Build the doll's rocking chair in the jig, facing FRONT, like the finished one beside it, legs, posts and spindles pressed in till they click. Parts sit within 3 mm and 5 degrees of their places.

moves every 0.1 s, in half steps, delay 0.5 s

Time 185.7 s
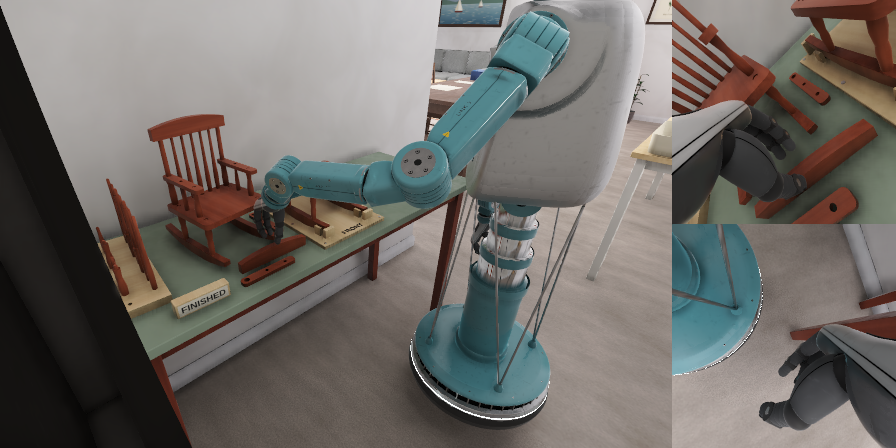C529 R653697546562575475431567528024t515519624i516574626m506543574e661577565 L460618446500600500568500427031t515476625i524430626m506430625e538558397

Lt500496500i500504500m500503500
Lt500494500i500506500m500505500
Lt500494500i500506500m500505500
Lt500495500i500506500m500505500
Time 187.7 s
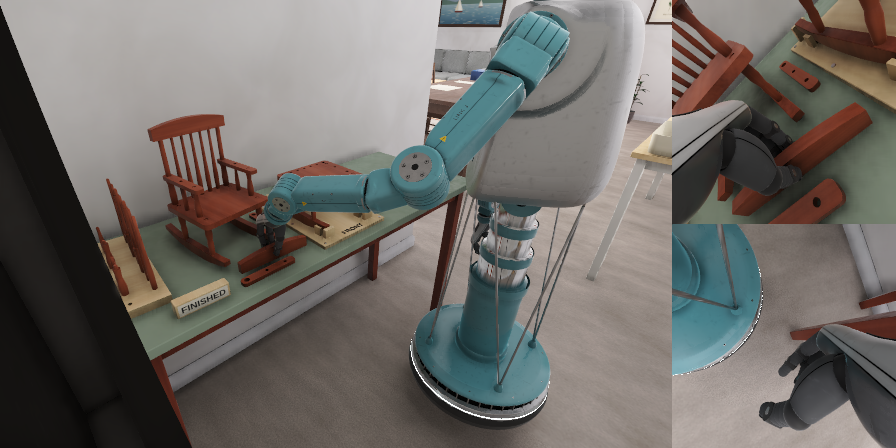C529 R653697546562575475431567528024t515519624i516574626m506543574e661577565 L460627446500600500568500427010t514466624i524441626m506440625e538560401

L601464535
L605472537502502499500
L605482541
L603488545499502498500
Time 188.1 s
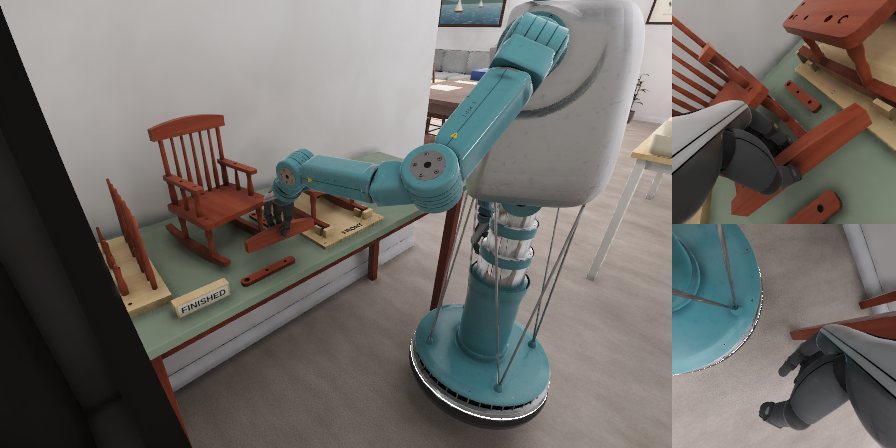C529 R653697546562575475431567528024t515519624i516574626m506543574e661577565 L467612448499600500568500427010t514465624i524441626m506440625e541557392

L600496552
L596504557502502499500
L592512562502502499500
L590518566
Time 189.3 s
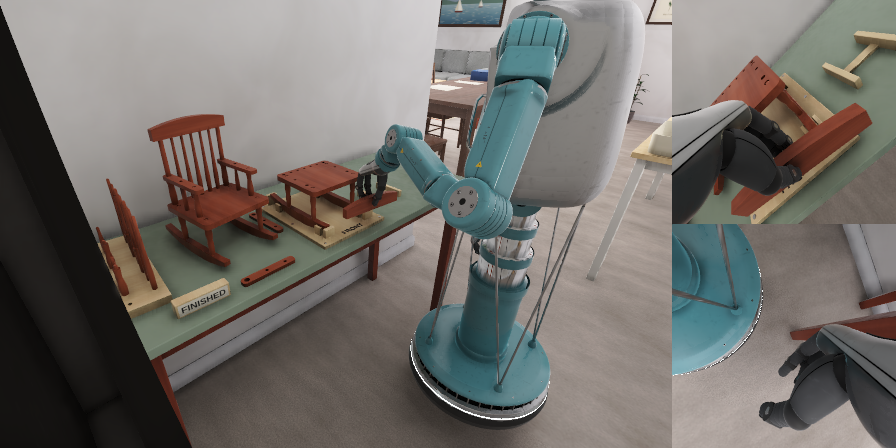C529 R653697546562575475431567528024t515519624i516574626m506543574e661577565 L527608482500600500566500424010t514465624i524441626m506440625e563571393

L559522591500504500500e523516580
L553536585e521510570
L537546562502502499500
L522546538502502499500
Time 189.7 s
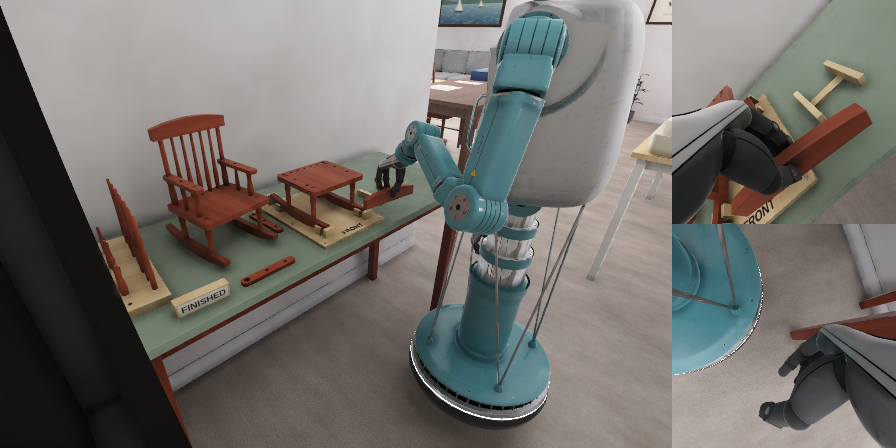C529 R653697546562575475431567528024t515519624i516574626m506543574e661577565 L543610500499600500564500423010t514465624i524441626m506440625e570581410

L510532515
hold
hold
hold
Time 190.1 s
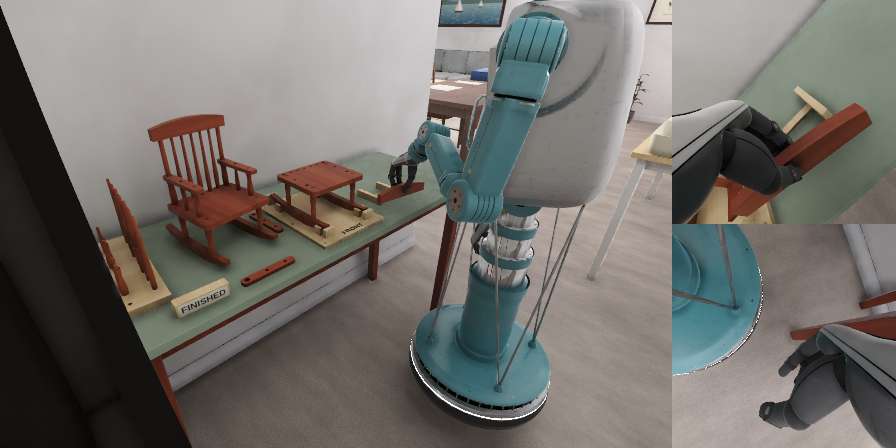C529 R653697546562575475431567528024t515519624i516574626m506543574e661577565 L554616519499600499563500422010t515465624i524441626m506440625e575584427

L500500500
hold
L500506500
L499518498503498501500
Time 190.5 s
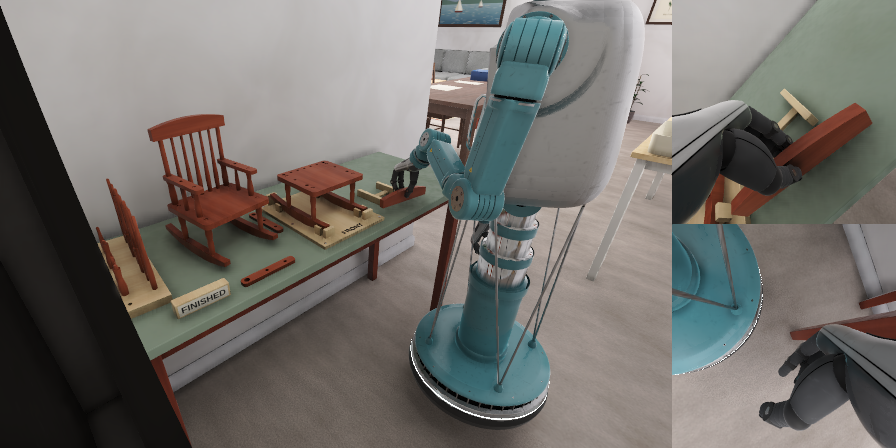C529 R653697547562575475431567528024t515519624i516574626m506543574e661577565 L556621522500600500562500421010t515465624i524441626m506440625e578585431

L499528498506496501500
L501530497506496501500
L502522499506498501500
L500510500503500501500
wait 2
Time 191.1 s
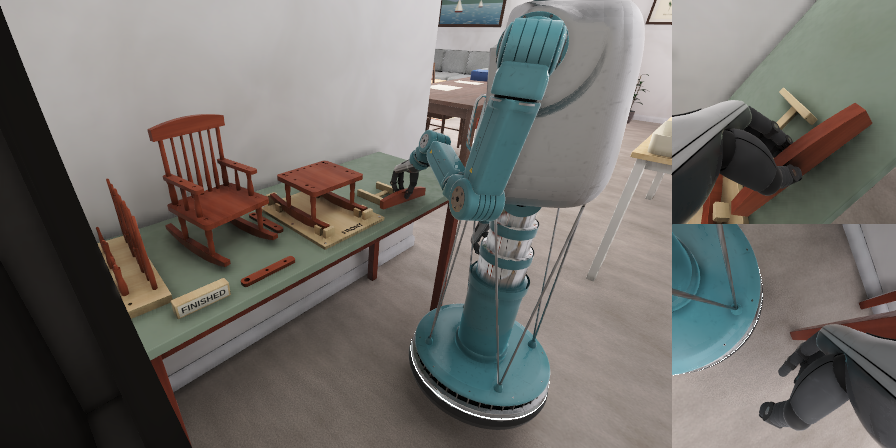C529 R653697547562575475431567528024t515519624i516574626m506543574e661577565 L556623522500600501562501422010t515465624i524441626m506440625e578585430

L500504500t501486495i499508497m500507497
Lt500499500i500500501m500501500
Lt500501500i500499500m500499500
Lt500501500i500498500m500498500
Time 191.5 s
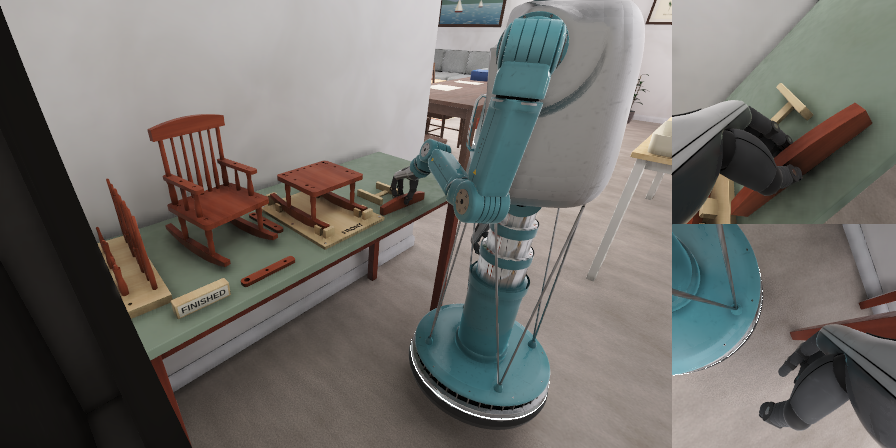C529 R653697546562575475431567528024t515519624i516574626m506543574e661577565 L556627522499600504563504423010t514465624i524441626m506440625e579585428

Lt500501499i500498499m500498499
Lt500502500i500497500m500497500
Lt501508500i499491499m500492500
hold
Li500495499m500496500
hold
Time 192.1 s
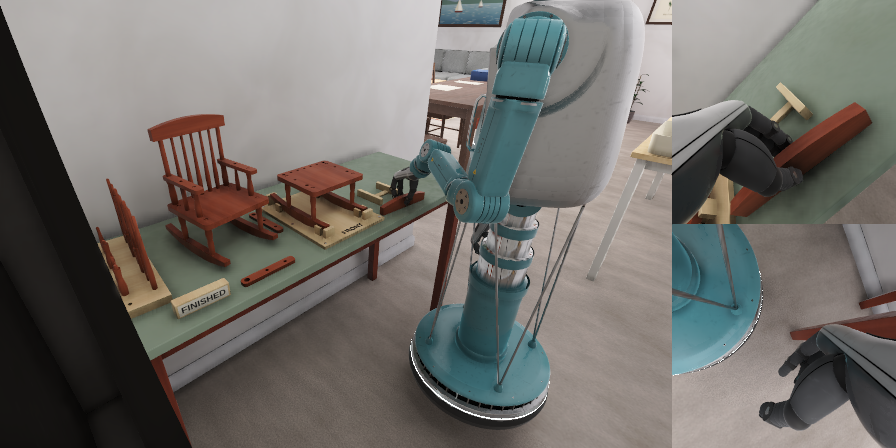C529 R653697546562575475431567528024t515519624i516574626m506543574e661577565 L556627522499600504563504423014t514468624i524439626m506438625e579585428

L500484500m501500500
L500456500
L498438501
L498436501
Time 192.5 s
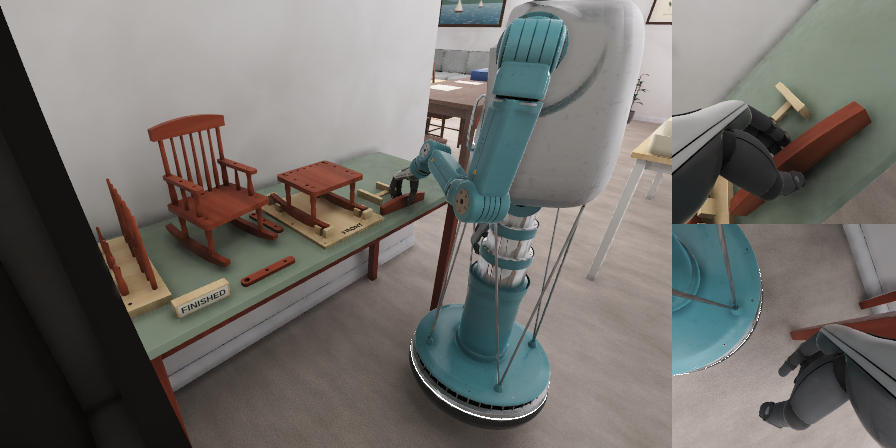C529 R653697546562575475431567528024t515519624i516574626m506543574e661577565 L556628522499600504563504423027t515474624i523432625m506432625e579585428

L500452500
L502478499
hold
L500500500
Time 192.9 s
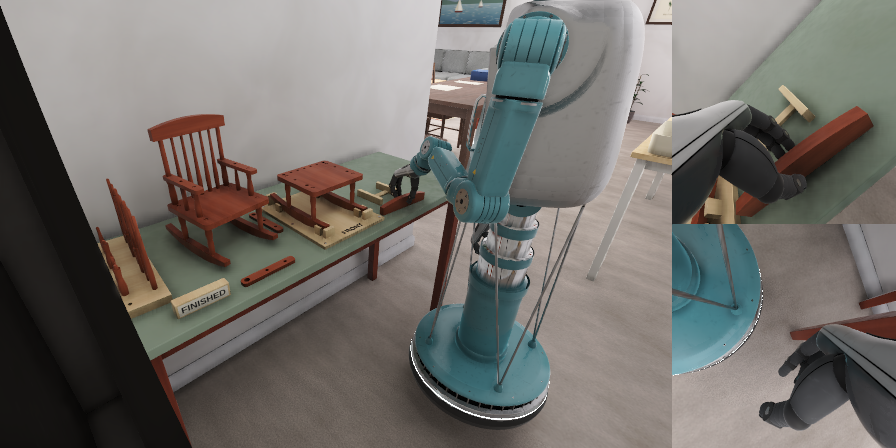C529 R653697546562575475431567528024t515519624i516574626m506543574e661577565 L556624522499600504563504423030t515476624i524430625m506431625e579585428

hold
L496498498t500498500i500501500m500502500
L484484482500494500500t500496500i500504500m500503500
L466468462500488500500t500498500i500500501m500501500e480498480
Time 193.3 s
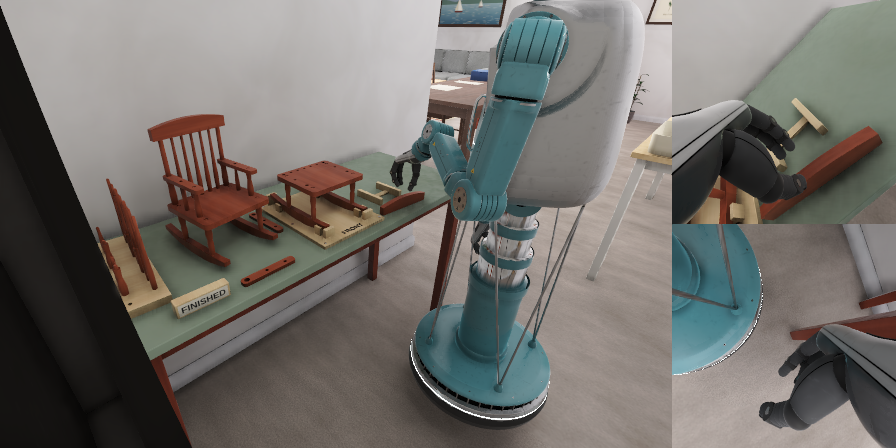C529 R653697547562575475431567528024t515519624i516574626m506543574e661577565 L556614522499600504563504423030t515476624i524430625m507431625e579585430

L451454446499482498500t501489498i499504500m499505499e453492468
L441446438497480499500t500499500i500501500m500501500e449490469
L435440440498476501500t501490498i499506499m500505499e463490479
L431440442498472501500t499504501i501500500m500499501e472492490
L424448445499470498500
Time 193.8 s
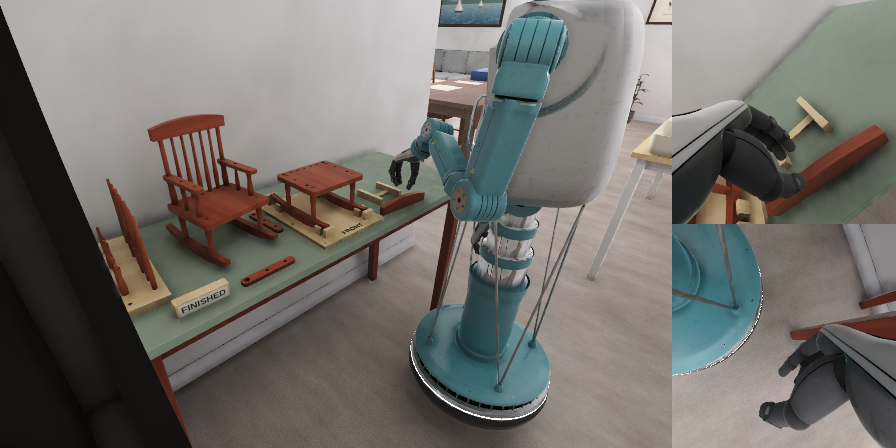C529 R653697546562575475431567528024t515519624i516574626m506543574e661577565 L554611519499600504566504425026t515474624i524433625m507433625e578585430

L416456447499470498500
L412468449497470499500i500499500
L410478449497470499500t500501500
L406484447498472501500
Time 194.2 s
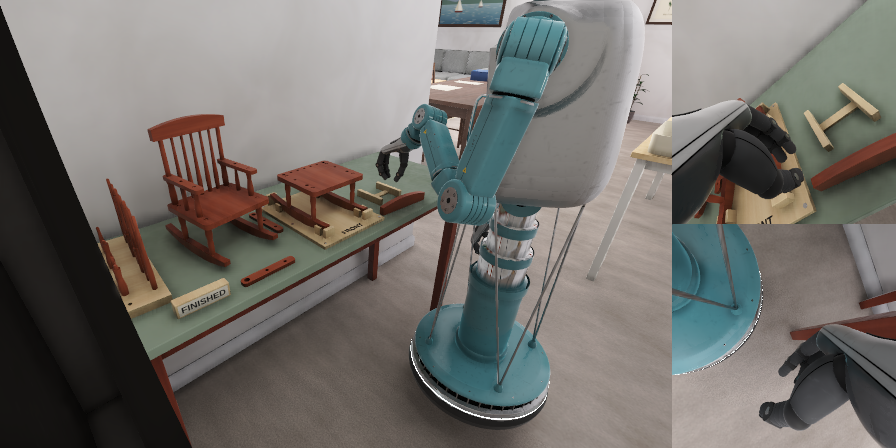C529 R653697546562575475431567528024t515519624i516574626m506543574e661577565 L541600507498600503577503436016t516467623i523436625m506436624e570583424

L406488444498476501500
L410488442498480501500
L413486439500482500500
L417478437500486500500
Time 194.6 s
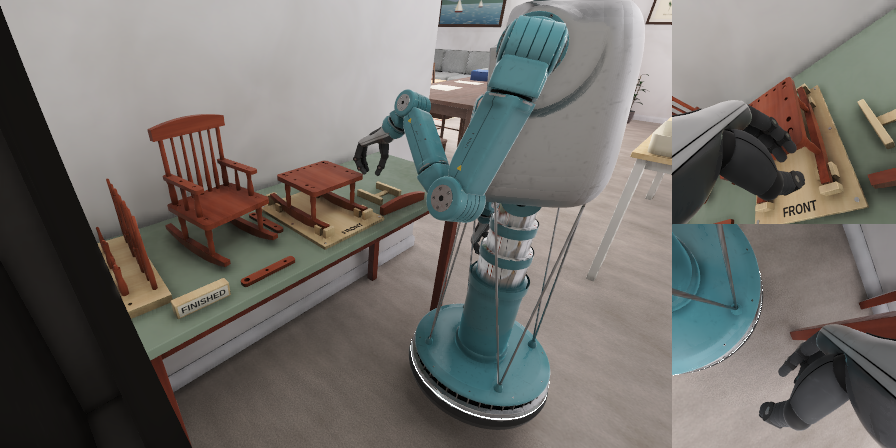C529 R653697546562575475431567528024t515519624i516574626m506543574e661577565 L524592496499600502589502454023t515472624i524434625m506434625e564581423

L422472434498490501500e460476468
L434468438
L449470447500498500500
L470480469
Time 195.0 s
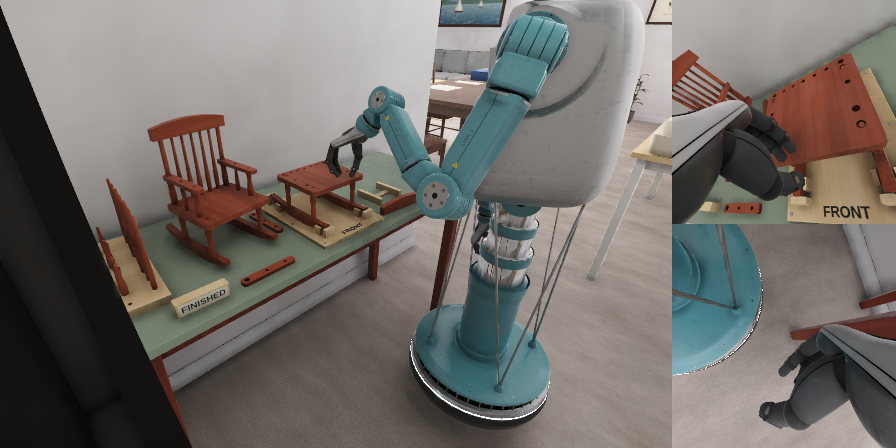C529 R653697546562575475431567528024t515519624i516574626m506543574e661577565 L504589484499600501595501470023t515472624i524434625m506434625e557578420

L491492489
hold
hold
R500498500 L500500500
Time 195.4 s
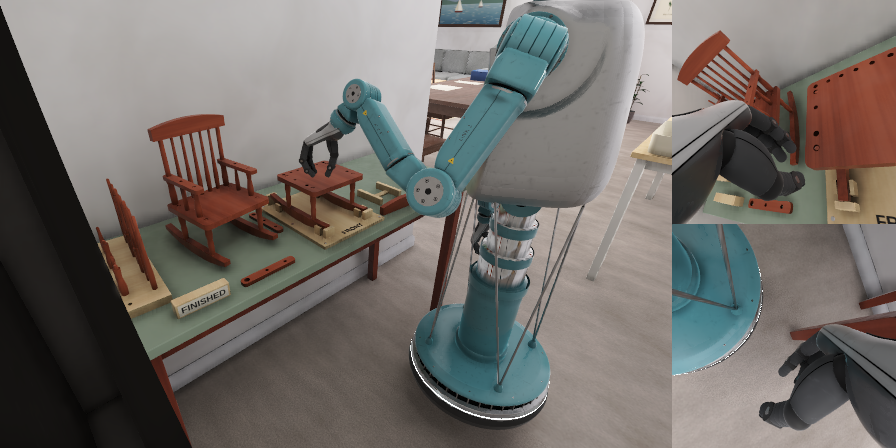C529 R653697546562575475431567528024t515519624i516574626m506543574e661577565 L489583471499600501597501475023t515472624i524434625m506434625e549574414

R500490500e505492492 L500490500e504492502
R498476501e512478482 L500472500e507476507
R497460499e519464478 L500456500e509464511
R500448500e525456484 L502448499e506458513
R500446500e527454487 L501446502e505456511
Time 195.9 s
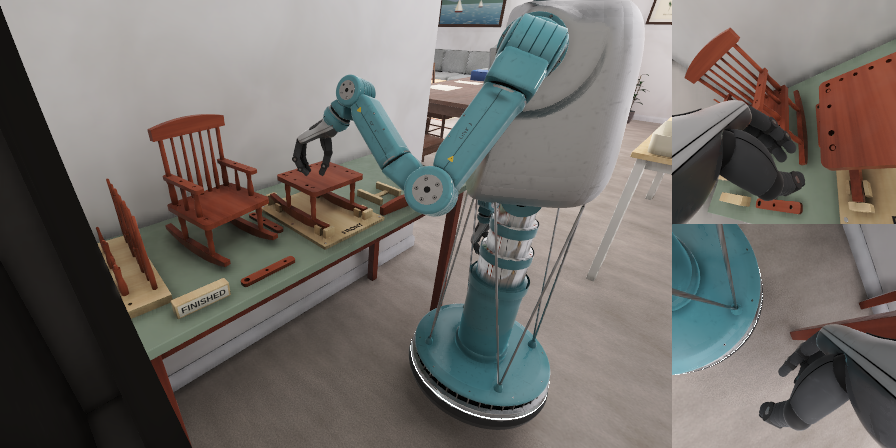C529 R653697547562575475431567528024t515519624i516574626m506543574e661577565 L486581468499600501597501476023t515472624i524434625m506434625e548572413

R500454500e518458484 L501454502e507458507
R502458499e512460482 L500460500e509458506
R502462499e506464477 L500466500e512460507
R502476499e497474473 L498478501e515468505
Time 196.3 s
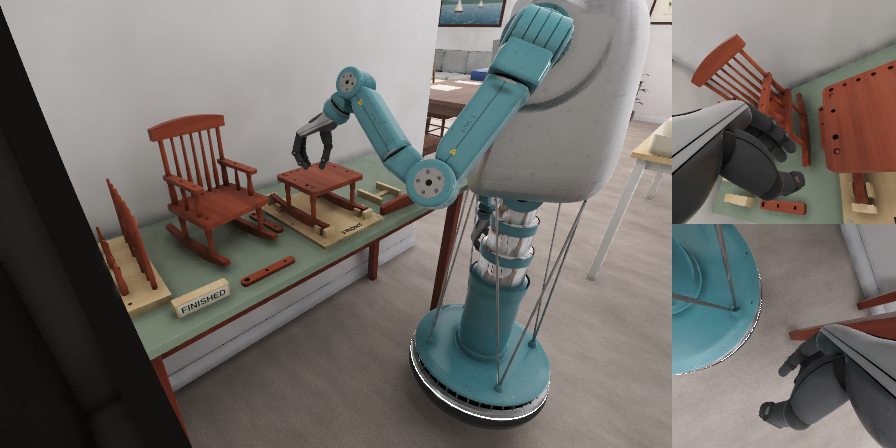C529 R653692547562575475431567528024t515519624i516574626m506543574e664572563 L486576468499600501597501476023t515472624i524434625m506434625e548568414

Re496490479 Le510486505
L500502500
hold
R501498502
